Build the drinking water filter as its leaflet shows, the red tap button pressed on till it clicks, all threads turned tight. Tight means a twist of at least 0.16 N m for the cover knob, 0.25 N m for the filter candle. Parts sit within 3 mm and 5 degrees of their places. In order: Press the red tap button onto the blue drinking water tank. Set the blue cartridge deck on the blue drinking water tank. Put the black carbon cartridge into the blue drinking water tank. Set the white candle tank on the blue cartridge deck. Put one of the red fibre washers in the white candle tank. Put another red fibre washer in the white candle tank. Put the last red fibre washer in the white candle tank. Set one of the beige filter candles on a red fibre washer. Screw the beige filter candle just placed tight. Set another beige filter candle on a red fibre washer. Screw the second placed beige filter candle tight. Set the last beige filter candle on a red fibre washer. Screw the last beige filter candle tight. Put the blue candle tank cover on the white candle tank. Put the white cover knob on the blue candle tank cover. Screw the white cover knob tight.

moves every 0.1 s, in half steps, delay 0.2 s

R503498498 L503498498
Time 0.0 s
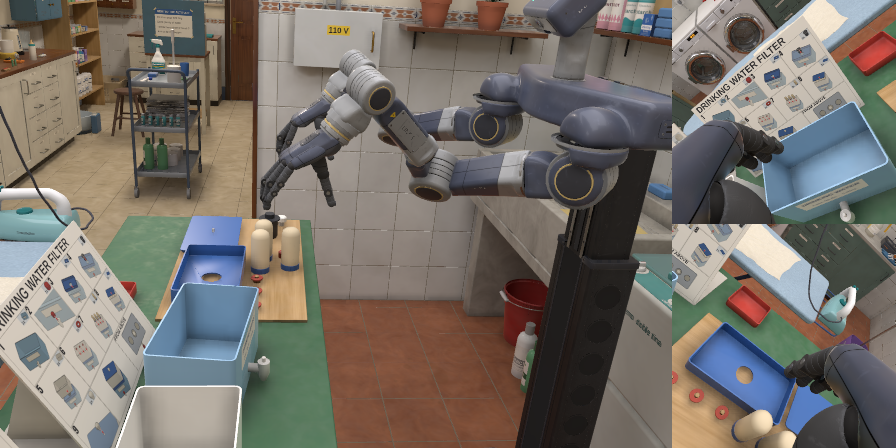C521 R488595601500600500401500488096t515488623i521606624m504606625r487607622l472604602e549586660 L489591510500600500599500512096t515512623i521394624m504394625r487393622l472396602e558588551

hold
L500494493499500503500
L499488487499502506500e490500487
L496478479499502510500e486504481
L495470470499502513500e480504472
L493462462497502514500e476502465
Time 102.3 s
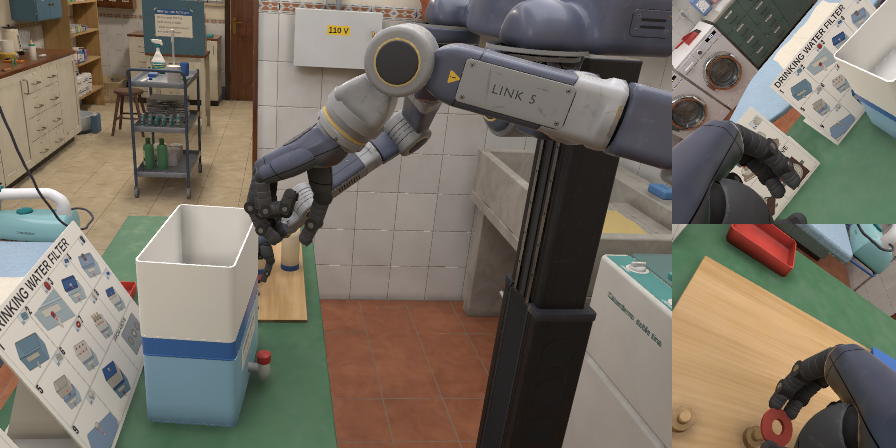C521 R460669584500600500402499519025t515527624i524566625m507566625r490541558l479541552e548577610 L491566412500600501597500474020t515470624i524435626m506435626r490460566l479461559e587527376

R502388499499488498500e491408546
R502388499500488500500e489402540
R501390494500488500500
R499394491500488500500
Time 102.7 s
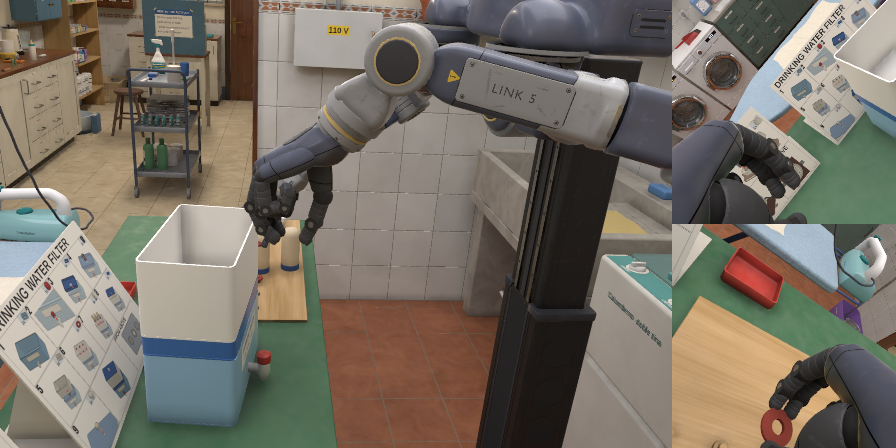C521 R460643585500600500401500511025t515527624i524566625m507566625r490541558l478542552e547559621 L491566412500600501597500474020t515470624i524435626m506435626r490460566l479461559e587527376

R497406473499488498500
R490422447497488499500e464444503
R486438424500488500500e447466495
R483450409500488500500e436484488
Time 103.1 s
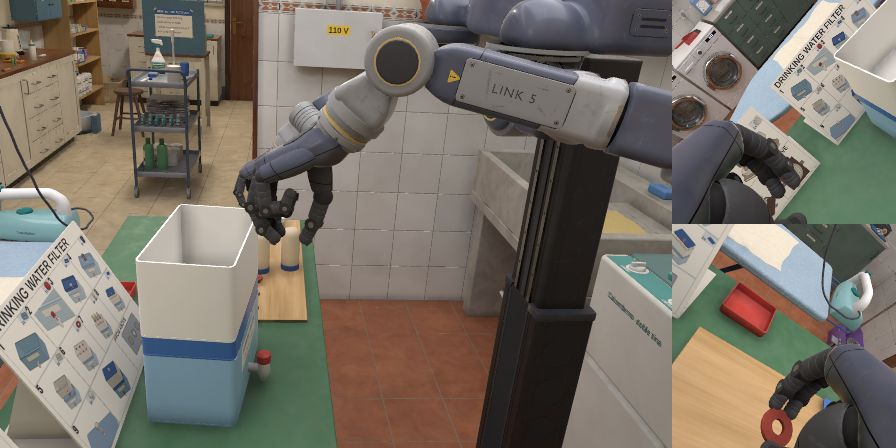C521 R460620582500600500400500502025t515527624i524566625m507566625r490541558l478542552e545539626 L491566412500600501597500474020t515470624i524435626m506435626r490460566l479461559e587527376

R482456400500488500500e426496480
R481458398500488500500e420496474
R481456398500488500500e415490466
R484456399500488500500e414490457
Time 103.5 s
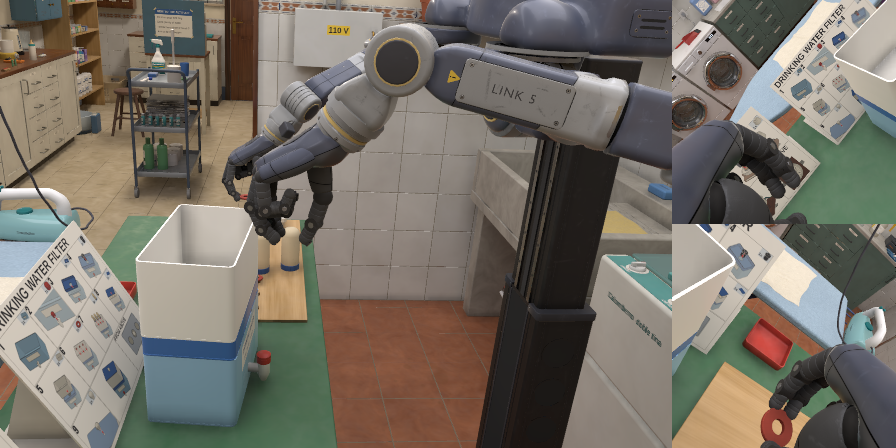C521 R456608562500600500400500492025t515527624i524566625m507566625r490541558l478542552e531535623 L491566412500600501597500474020t515470624i524435626m506435626r490460566l479461559e587527376

R484456399498488501500e418488452
R482458400498488501500e421488446
R482458400500488500500e421484438
R482458400500488500500e425480433
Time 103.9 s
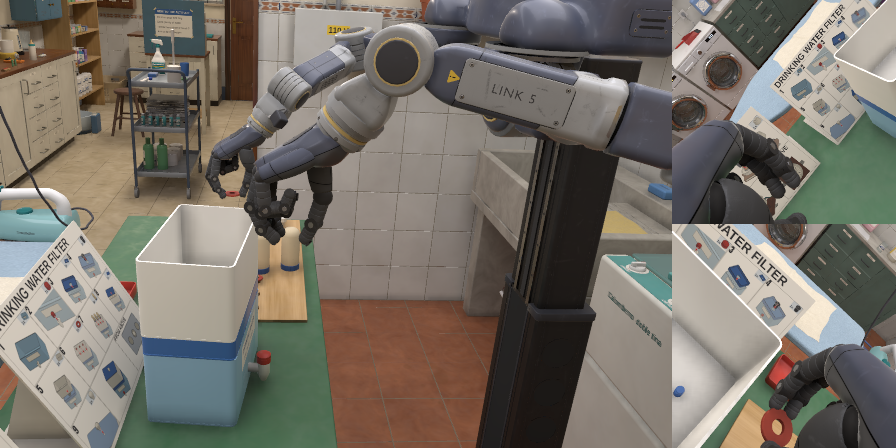C521 R452598540500600500401500483025t515527624i524566625m507566625r490541558l478542552e513532614 L491566412500600501597500474020t515470624i524435626m506435626r490460566l479461559e587527376

R482456400498488501500e432484429
R482454400498488501500e441482424
R486472410500488500500e449490430
R489496426500488500500e463502441
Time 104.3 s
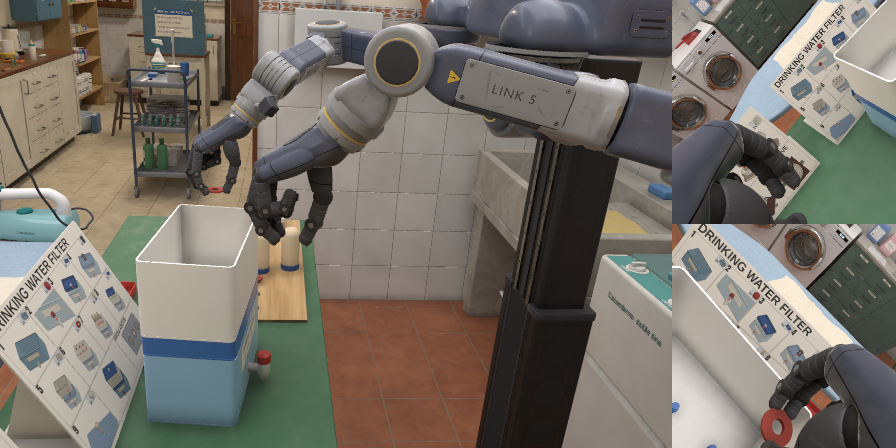C521 R448589517500600500403500474025t515527624i524566625m507566625r490541558l478542552e497528600 L490566412500600501597500474020t515470624i524435626m506435626r490460566l479461559e588526376

R493530450498488501500
R497568476498488501500
R499594494499488503500e498556489
R502608503499488503500e503558493
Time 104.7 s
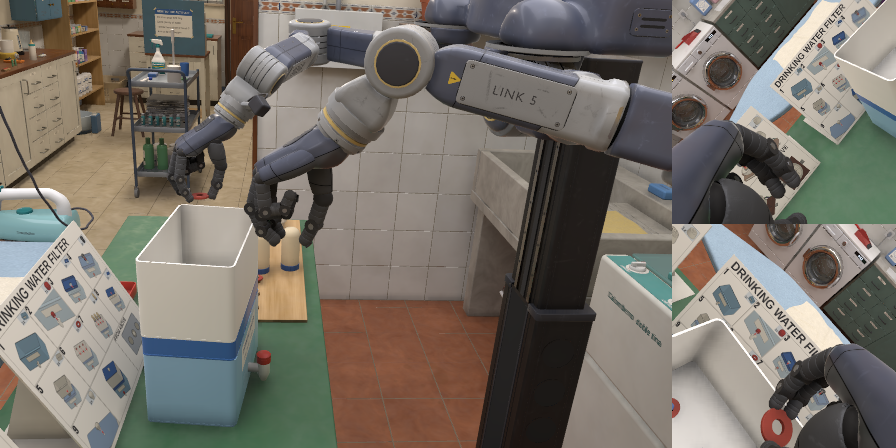C521 R445589500500600500406500465025t515527624i524566625m507566625r490541558l478542552e488529587 L491567412500600501597500474020t515470624i524435626m506435626r490460566l479461559e588527376

R503608505498490501500t499508498i500498500r500501499e507560496
R502602503498490501500e507556493
R503584501500490500500
R503558501500494500500
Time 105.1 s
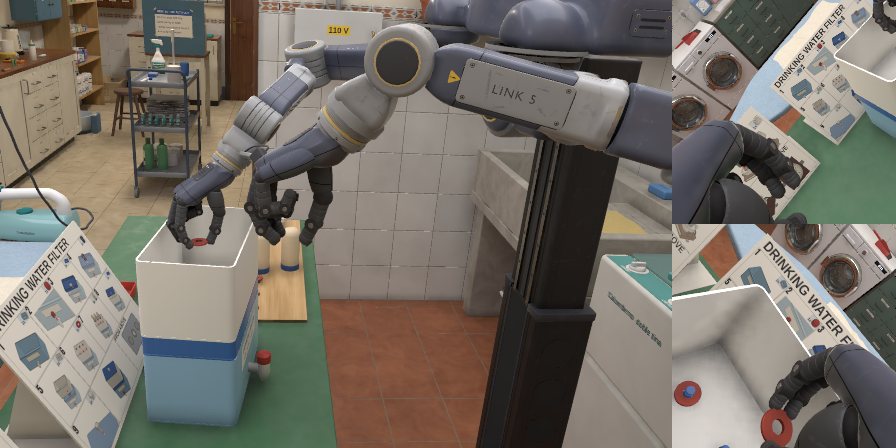C521 R445608499500600500409500458025t515527624i524566625m507566625r490541558l478542552e489541585 L491566412500600501597500474020t515470624i524435626m506435626r490460566l479461559e588527376

R502532503
hold
hold
hold
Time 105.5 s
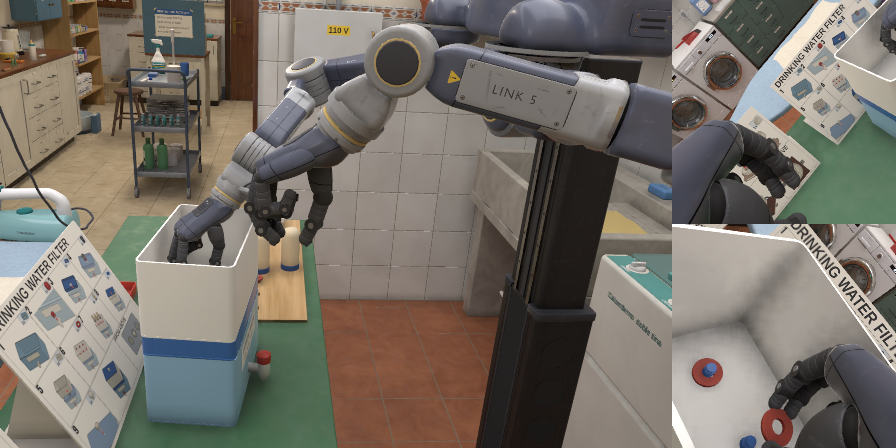C521 R445625499500600500412500453025t514527624i524566625m507567625r490542557l478542552e490549584 L491566412500600501597500474020t515470624i524435626m506435626r490460566l479461559e588527376

R503498501
R506504501500498500500t501507499i499497500m500495498
R508512502
R509520504
R514528503
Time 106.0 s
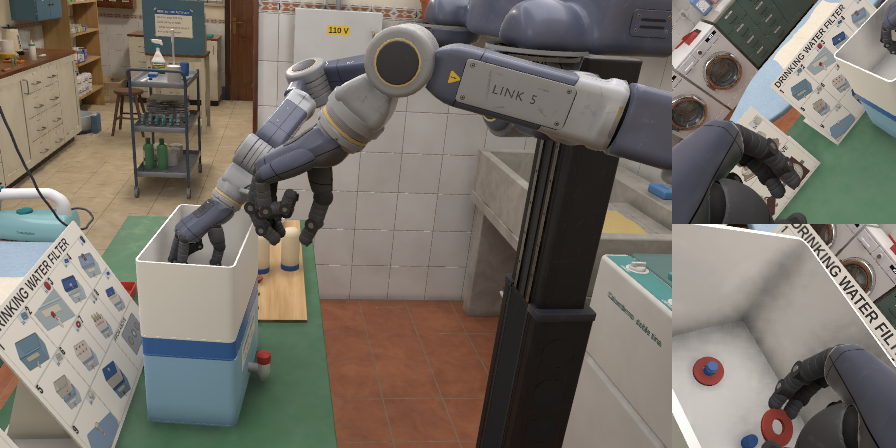C521 R445626499500600500412500452025t514527624i524566626m507567625r490542557l478542552e490550584 L491566412500600501597500474020t515470624i524435626m506435626r490460566l479461559e588527376

R511528503
R507518503
R504510502e498500497
R501506502
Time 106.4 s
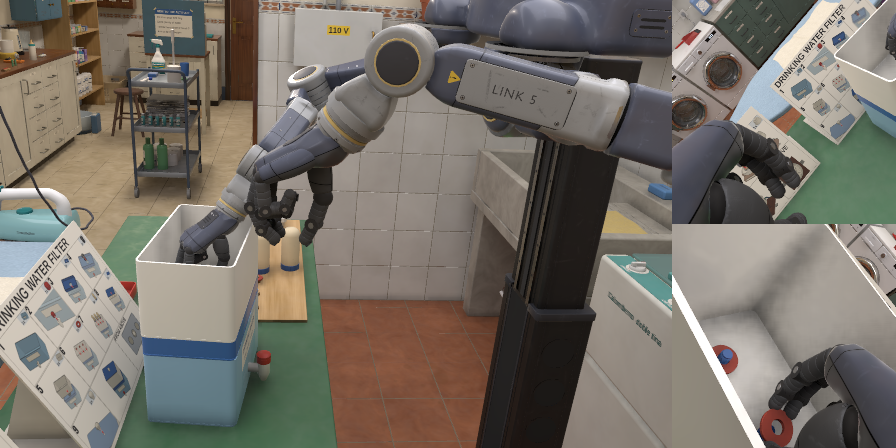C521 R447631499500600500412500452025t515527624i524566626m507566625r490542557l478542552e492554584 L491566412500600501597500474020t515470624i524435626m506435626r490460566l479461559e588527376

R500502500
R502500499
R503500498
R506500501
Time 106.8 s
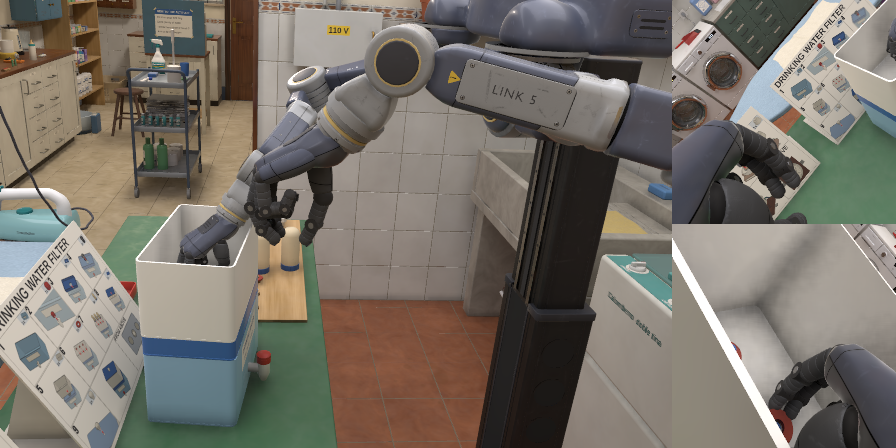C521 R447633499500600500412500452025t515527624i524566626m507566625r490542557l478542552e491554583 L491566412500600501597500474020t515470624i524435626m506435626r490460566l479461559e588527376

R507500503
R507500503
R505500504
R503500505
